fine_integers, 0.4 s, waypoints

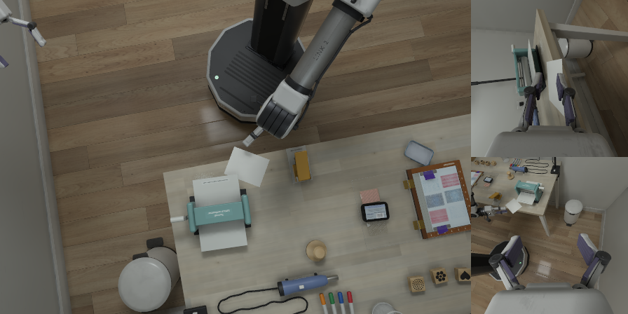R 640 -341 449, 32 72 -62, 88 -46 -7, 96. L 446 206 44, 92 -20 -34, -34 3 -94, 27. Camera 628 264 1246, -9 -5 -99, -56 83 1
63965,-34150,44922,-21125,-12312,-9628,9600,44632,20567,4354,-13701,16215,-11798,2657

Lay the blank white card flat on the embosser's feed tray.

63995,-34169,44893,-21135,-12323,-9633,9600,44346,20341,1460,-12450,16799,-12328,2807
